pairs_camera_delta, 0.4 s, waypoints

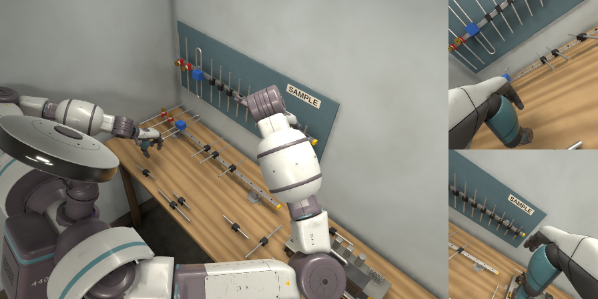R 170 -16 1060, -4 73 68, 73 -44 52, 119, tips 21 -14 152, 30 130 154, 6 130 155. L -349 8 1592, -2 70 72, -64 54 -55, 30, tips 21 -23 153, 22 -93 154, 8 -54 92. Base. Camera 1211, 4 -73 -68

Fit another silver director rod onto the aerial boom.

R: position x=+0 y=+0 z=+0 rotation rx=+0.0 ry=+0.0 rz=+0.0 thumb thumb_x=+0 thumb_y=+0 thumb_z=+0 | L: position x=-34 y=+62 z=-24 rotation rx=+0.0 ry=-0.7 rz=-0.6 grip=+1 thumb thumb_x=+0 thumb_y=+0 thumb_z=+0 index index_x=+0 index_y=-1 index_z=+0 middle middle_x=+0 middle_y=+0 middle_z=+0 | base forward=+0 left=+0 turn_left=+0.0
